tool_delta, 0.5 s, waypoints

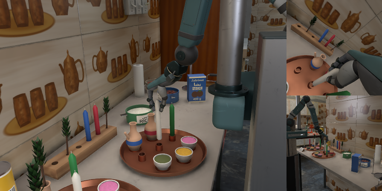R 37 346 873, 0 100 0, -77 0 63, 12, tips 15 32 124, 24 58 125, 7 59 125. Base. Camera 529, -2 32 95, 100 5 0

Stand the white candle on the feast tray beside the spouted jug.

R500500531500499499489t502518494i498490497m499491496 B499500500
